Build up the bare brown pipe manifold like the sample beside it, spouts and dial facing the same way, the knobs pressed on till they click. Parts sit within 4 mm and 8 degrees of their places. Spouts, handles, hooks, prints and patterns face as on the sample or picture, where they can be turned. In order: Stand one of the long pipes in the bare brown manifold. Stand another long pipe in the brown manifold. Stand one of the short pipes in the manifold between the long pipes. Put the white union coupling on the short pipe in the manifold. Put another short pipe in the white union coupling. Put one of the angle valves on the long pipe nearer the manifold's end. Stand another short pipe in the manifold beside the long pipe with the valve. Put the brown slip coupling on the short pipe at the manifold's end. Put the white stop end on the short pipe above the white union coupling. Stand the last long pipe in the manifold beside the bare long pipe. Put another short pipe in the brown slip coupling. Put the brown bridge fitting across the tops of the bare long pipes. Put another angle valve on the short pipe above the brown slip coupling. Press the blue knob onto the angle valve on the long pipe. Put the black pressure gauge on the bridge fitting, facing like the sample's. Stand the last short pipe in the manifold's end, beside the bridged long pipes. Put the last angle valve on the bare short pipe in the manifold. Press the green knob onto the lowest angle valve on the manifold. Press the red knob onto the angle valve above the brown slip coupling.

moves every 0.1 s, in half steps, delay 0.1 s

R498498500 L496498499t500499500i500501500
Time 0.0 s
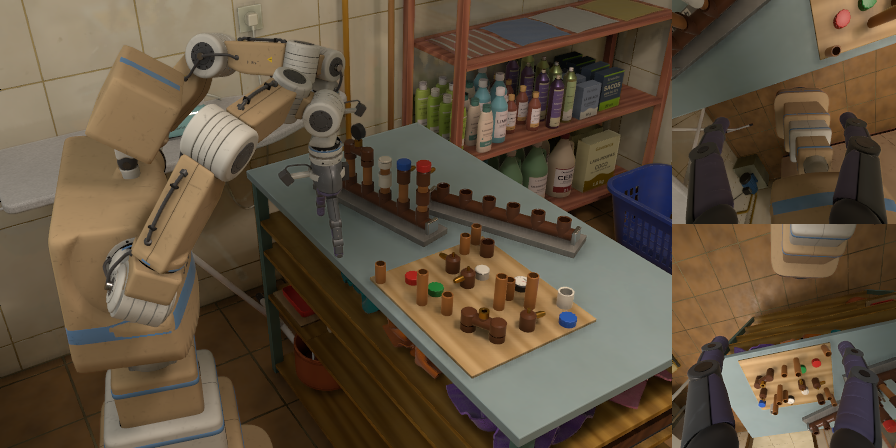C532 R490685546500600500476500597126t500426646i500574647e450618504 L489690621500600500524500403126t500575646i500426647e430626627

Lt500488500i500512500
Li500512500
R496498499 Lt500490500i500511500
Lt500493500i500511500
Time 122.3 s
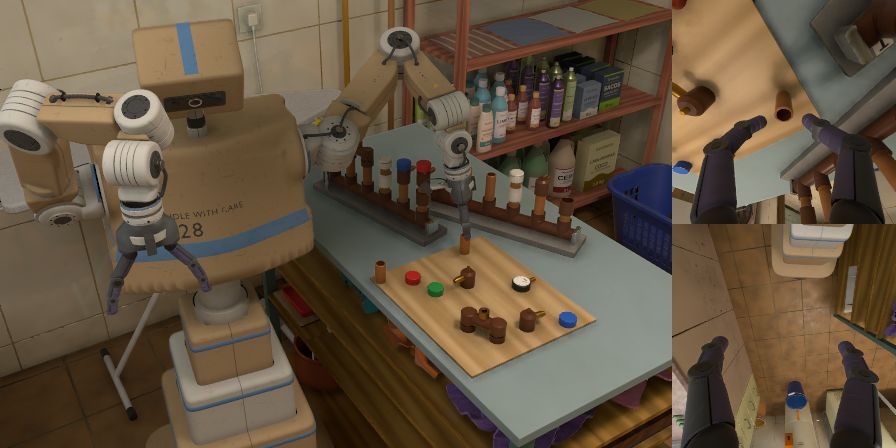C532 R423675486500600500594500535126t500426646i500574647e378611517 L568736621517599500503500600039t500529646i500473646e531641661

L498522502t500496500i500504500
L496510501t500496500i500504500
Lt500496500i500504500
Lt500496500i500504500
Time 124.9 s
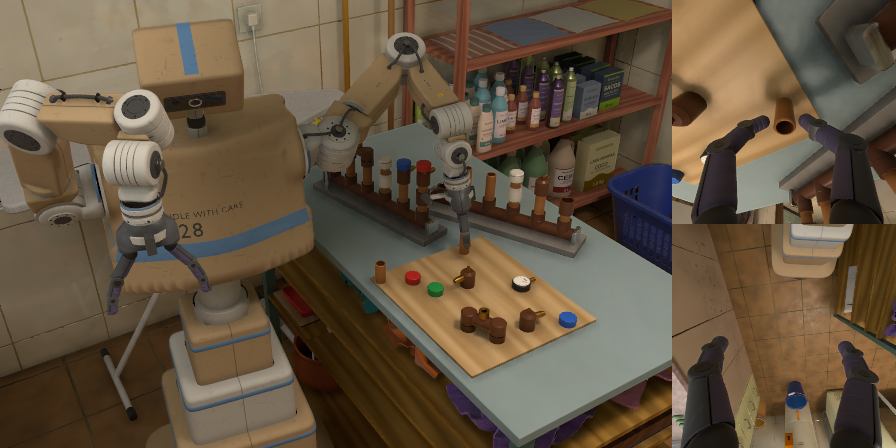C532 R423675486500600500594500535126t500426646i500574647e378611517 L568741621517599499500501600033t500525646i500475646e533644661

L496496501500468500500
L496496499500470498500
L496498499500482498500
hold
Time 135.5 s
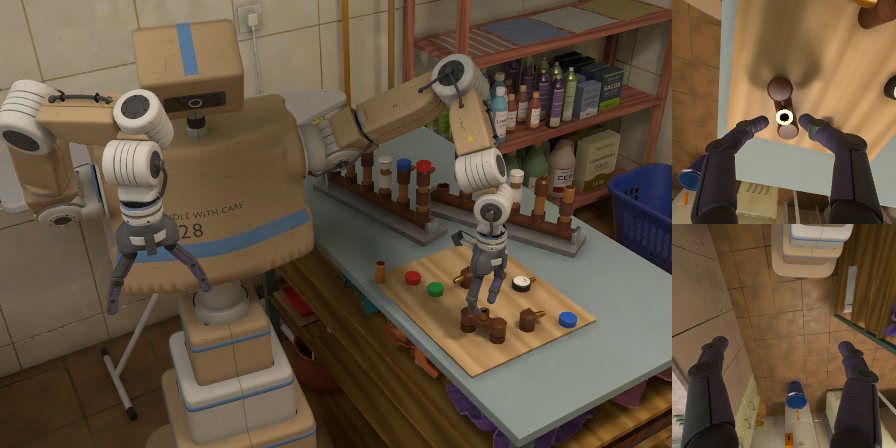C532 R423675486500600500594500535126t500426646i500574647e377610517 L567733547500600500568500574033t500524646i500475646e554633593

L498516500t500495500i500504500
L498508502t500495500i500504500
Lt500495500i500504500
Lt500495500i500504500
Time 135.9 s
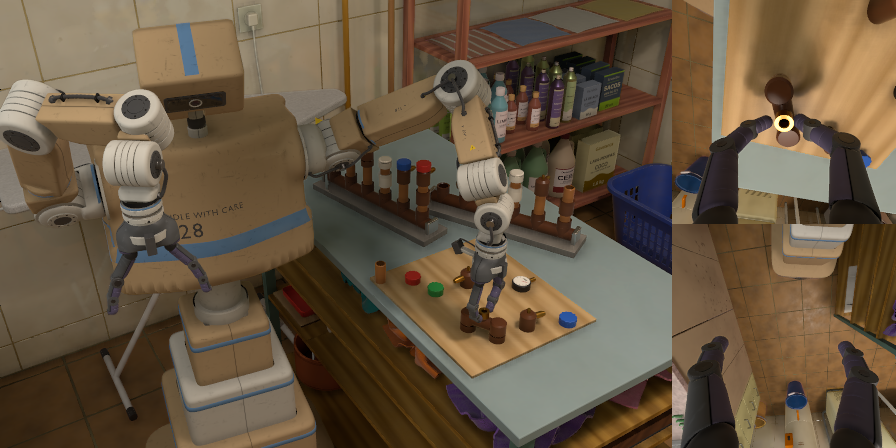C532 R424675486500600500594500535126t500426646i500574647e377610517 L567737547500600500568500574022t500518646i500479646e555635592

Lt500499500i500501500
Lt500494497i500510497
Lt500485493i500522491
Lt500478489i500532484
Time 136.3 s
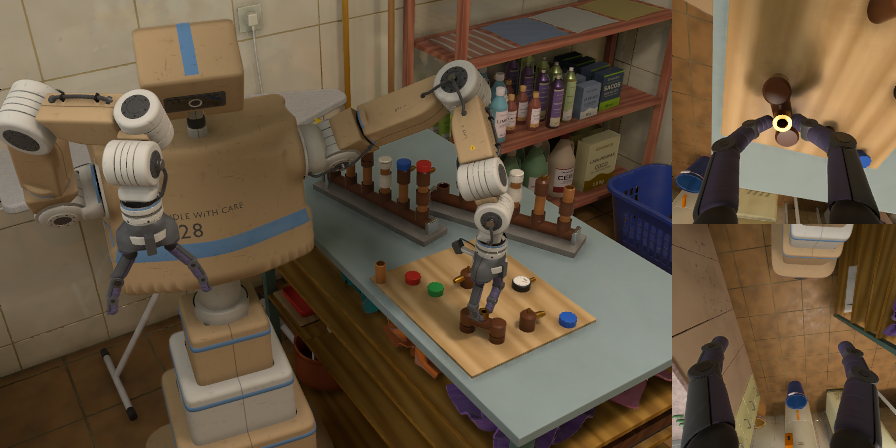C532 R423675486500600500594500535126t500426646i500574647e377610517 L567737547500600500568500574018t500516646i500481646e555635592

hold
Lt500479490i500531484
hold
hold
L497472506t500475487i500537479
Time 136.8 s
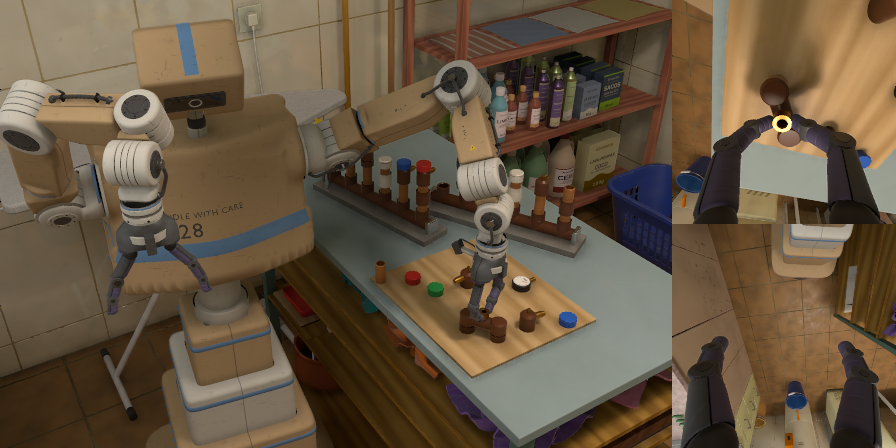C532 R423675486500600500594500535126t500426646i500574647e377610517 L567737547500600500568500574014t500514645i500483646e555635592

L500448516t500464475i500550460
L504438545500502500500t500461471i500553454
L508438574t500461471i500554453
L509450592500502500500
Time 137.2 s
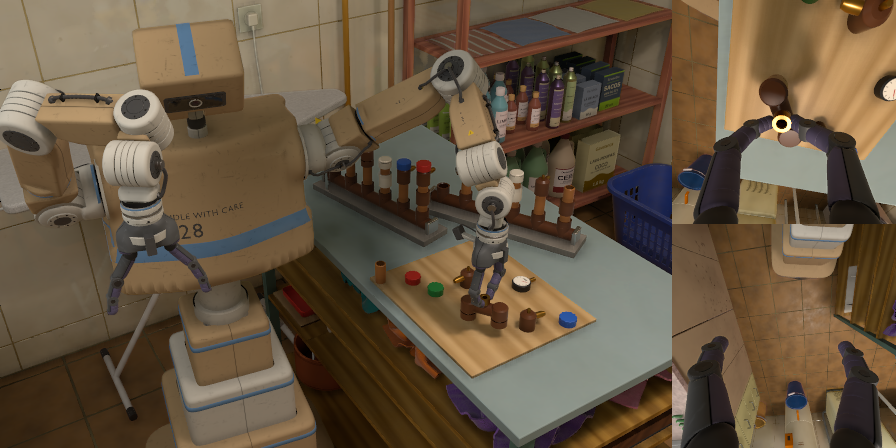C532 R423675486500600500594500535126t500426646i500574647e377610517 L568729551500600500568500573013t500512644i500483646e554631599

L510462600t500462472
L512468605502502502500e484498589
L512470607502504502500e472492583
L511470609
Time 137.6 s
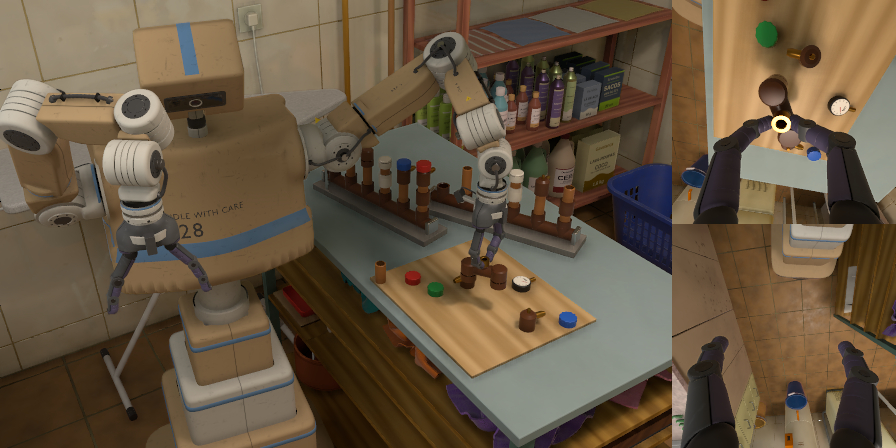C532 R424675486500600500594500535126t500426646i500574647e377611517 L570720572499600498569502572013t500512644i500483646e552630621

L511468609502502500500
L512468607502502500500
L514468607502502500500
L514468607502502500500
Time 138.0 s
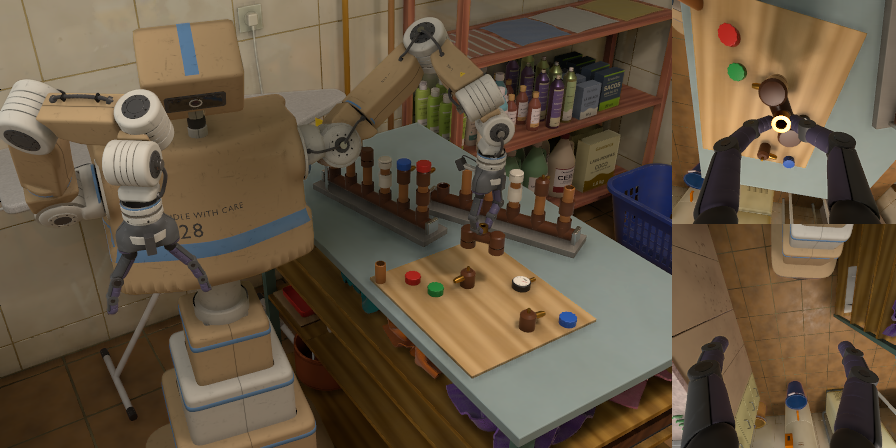C532 R423675486500600500594500535126t500426646i500574647e378611517 L573714595498600498571503571013t500512644i500483646e542628639

L512470605502502500500
L512468607500504500500
L512468605
L512468605502502502500
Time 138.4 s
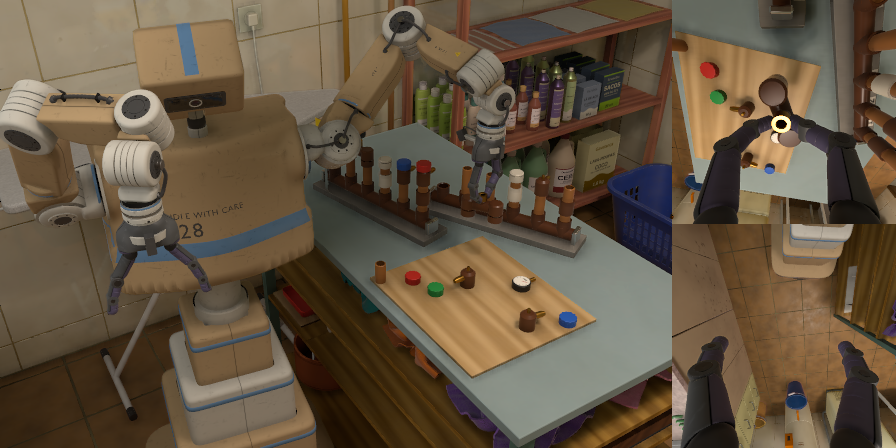C532 R423675486500600500594500535126t500426646i500574647e378611517 L576708618498600497572504569013t500512644i500483646e531624648

L514468603502502502500
L514470605
L512472603500504500500
L512476605
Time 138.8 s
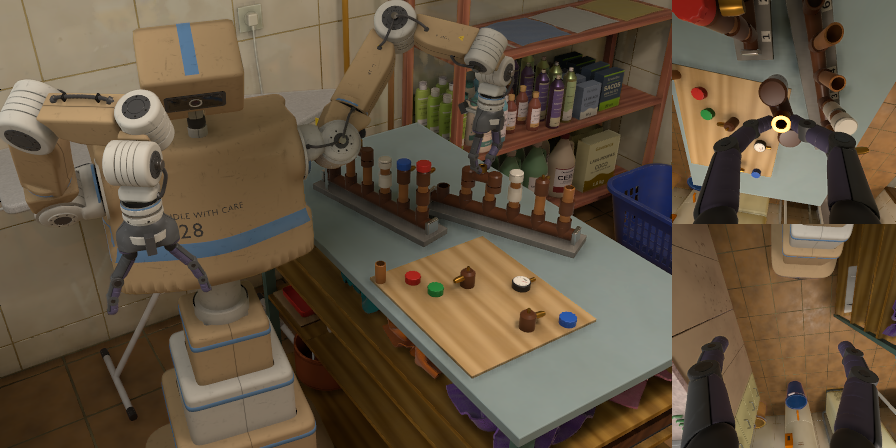C532 R423675486500600500594500535126t500426646i500574647e378611517 L579702641496600497573505568013t500512644i500483646e527621648

L511484596
L507504566502502500500
L503520537t500462473i500554452
L500516514
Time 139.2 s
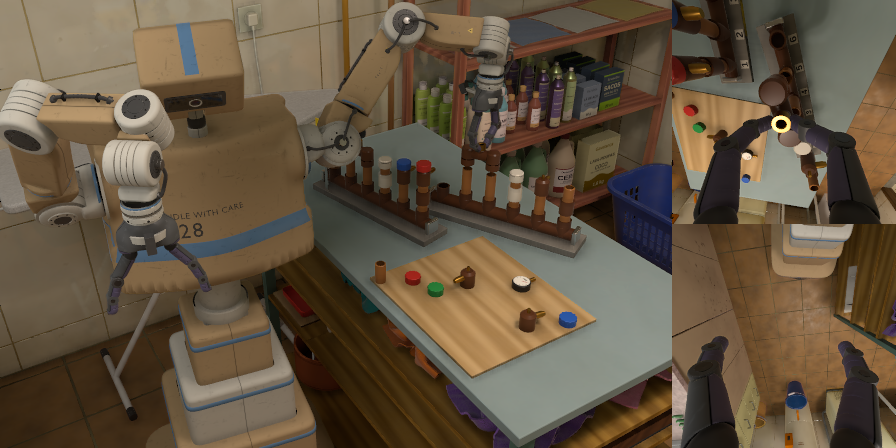C532 R423675486500600500594500535126t500426646i500574647e378611517 L582700660496600496574506567013t500512644i500483646e530622646

L497504504
L496498501
hold
L498498502
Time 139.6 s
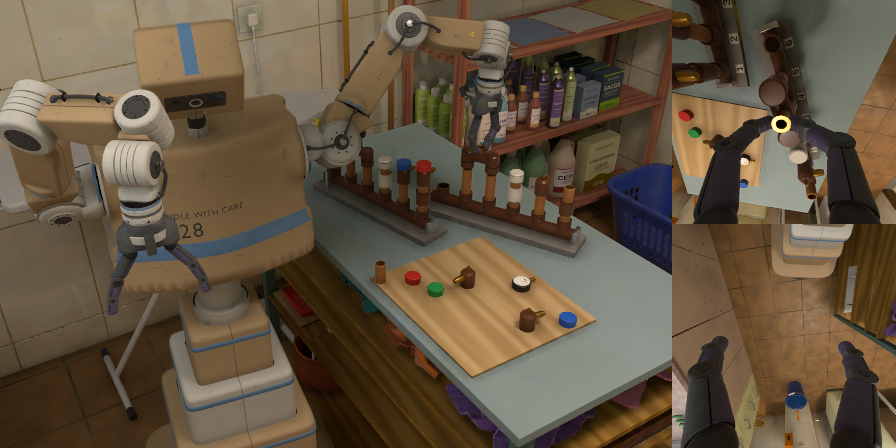C532 R423675486500600500594500535126t500426646i500574647e378611517 L582702662496600497575506566013t500512644i500483645e531623647

L498506500502504498500
L498516500502506498500
L496522501
L498526502
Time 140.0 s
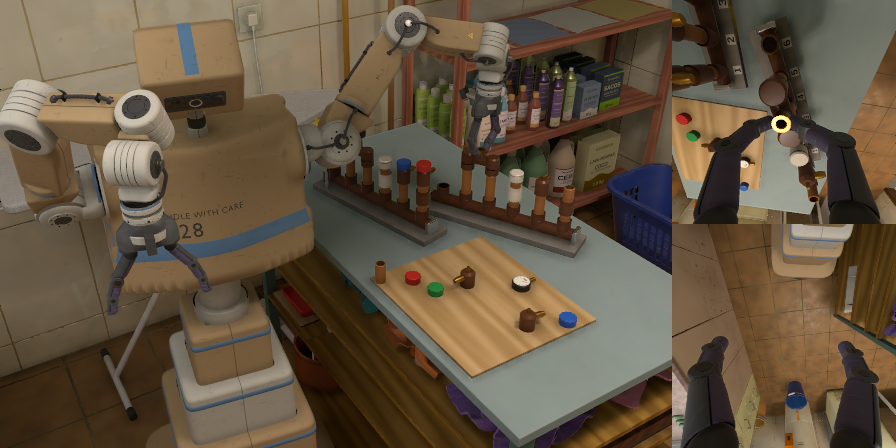C532 R423675486500600500594500535126t500426646i500574647e378611517 L582705662496600498576504565013t500512644i500483645e530624648

L498528502
L498524502
L498518502
L498520502
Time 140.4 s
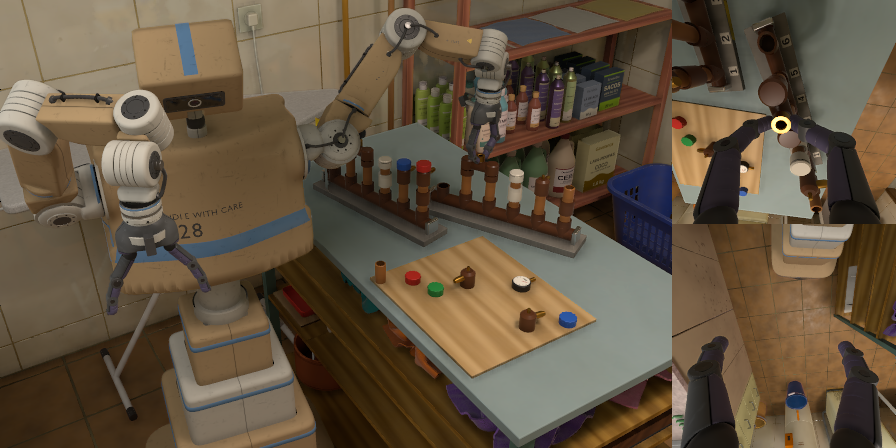C532 R423675486500600500594500535126t500426646i500574647e378611517 L582709662497600498576504564013t500512644i500483645e531626650

Lt500462472i500554455
hold
hold
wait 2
L498496502
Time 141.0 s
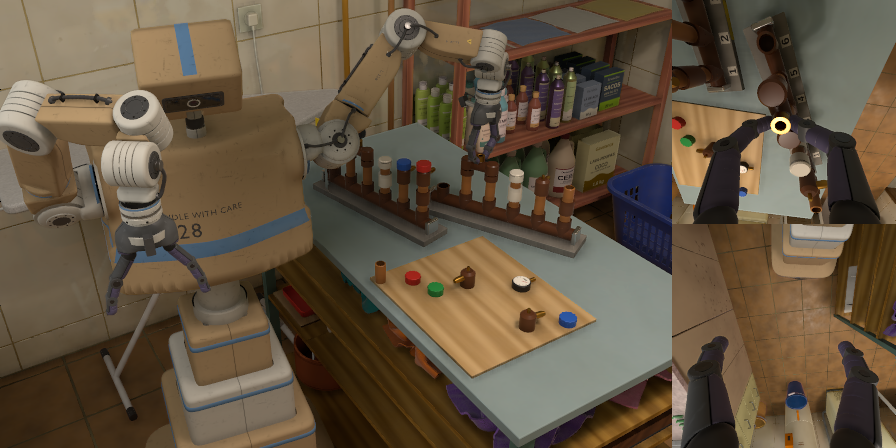C532 R423675486500600500594500535126t500426646i500574647e378611517 L582709662497600498576504564012t500511643i500482645e531626650

L498492500
hold
hold
hold
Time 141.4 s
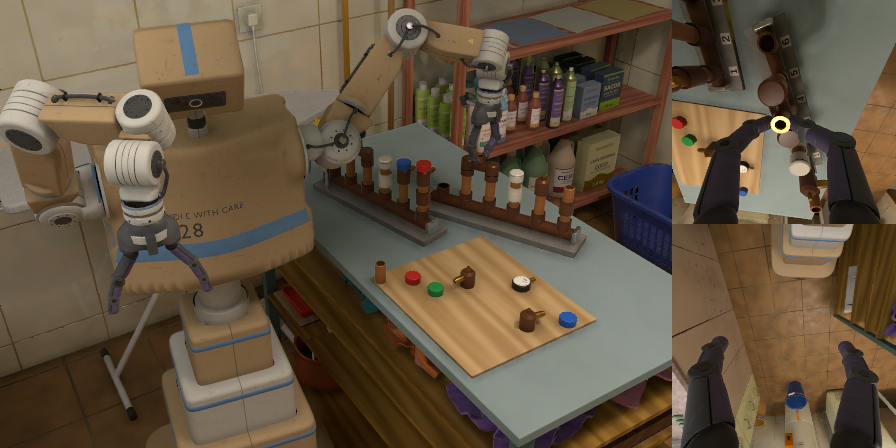C532 R424675486500600500594500535126t500426646i500574647e378611517 L583709662496600498576505564013t500511644i500482645e531626650

L496496501498500500500t500479489i500534483
Lt500499500i500501500
L496496501500500500500t500502500i500498500
Lt500504500i500497500
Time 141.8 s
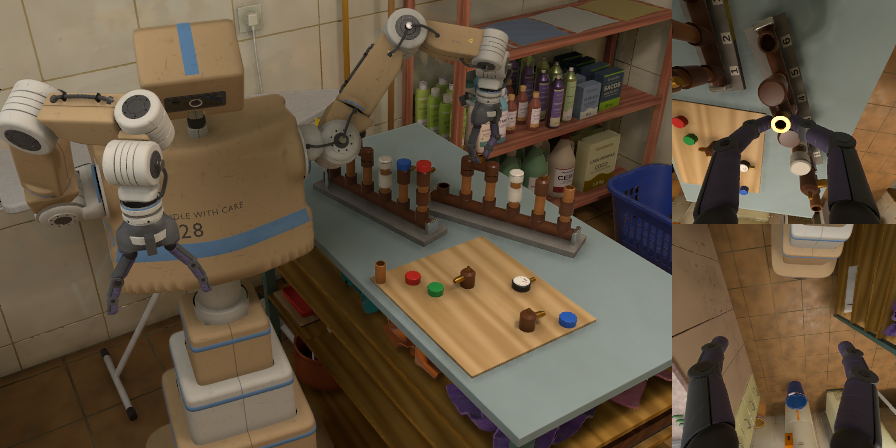C532 R423675486500600500594500535126t500426646i500574647e378611517 L582709662496600497576505564015t500513644i500481646e531626650

Lt500512500i500491500
Lt500520501i500484500
Lt500515501i500489500
Lt500508501i500495500
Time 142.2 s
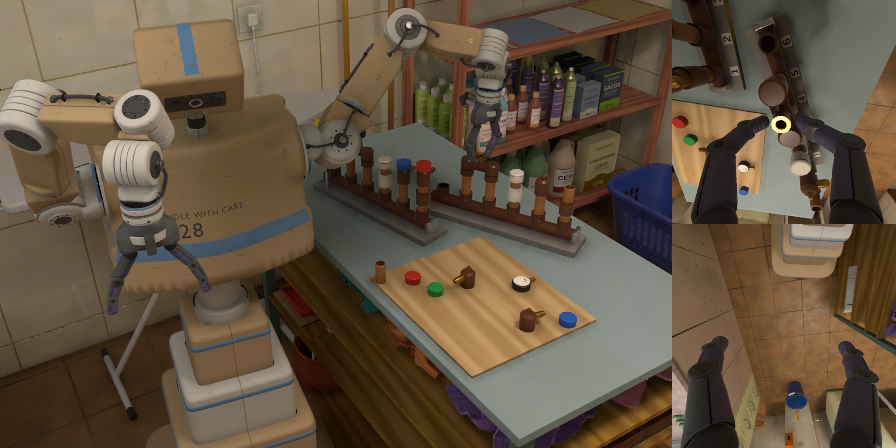C532 R423675486500600500594500535126t500426646i500574647e378611517 L582708662496600497576505564036t500525645i500472646e531626650

hold
hold
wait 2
L498486498
L499466494
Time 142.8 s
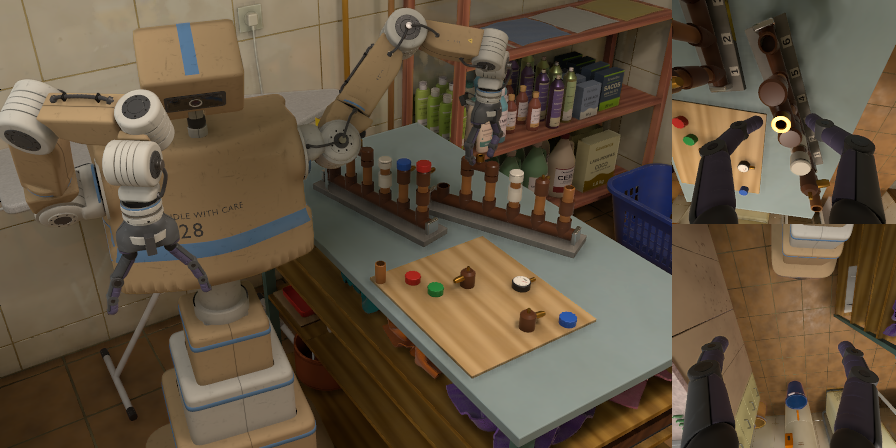C532 R423675486500600500594500535126t500426646i500574647e378611517 L582708662496600497576505564050t500533646i500467646e531626650

L498460471500496498500
L501472436501490496500
L502492413499488496500
L503510406499486496500
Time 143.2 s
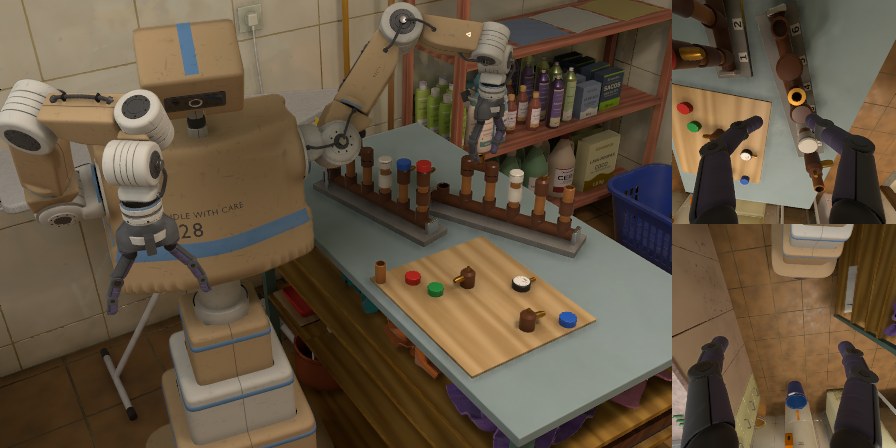C532 R423675486500600500594500535126t500426646i500574647e378611517 L583702652498600498573503568050t500533646i500467646e529622647

L503522402499486496500
L503526402497486495500
L503524404497486494500
L502524401497486494500
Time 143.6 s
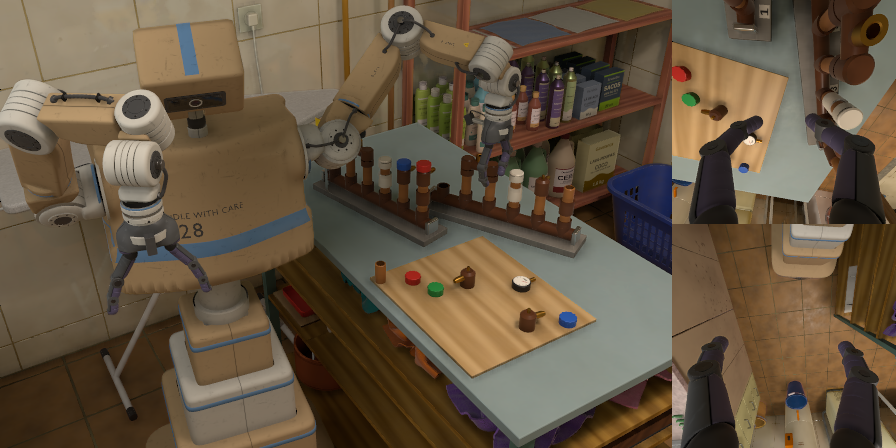C532 R424675486500600500594500535126t500426646i500574647e378611517 L585707630502600497566501575050t500533646i500467646e531625649

L502524401497484495500
L503526404497484495500
L503526404497486495500
L503524404497486495500
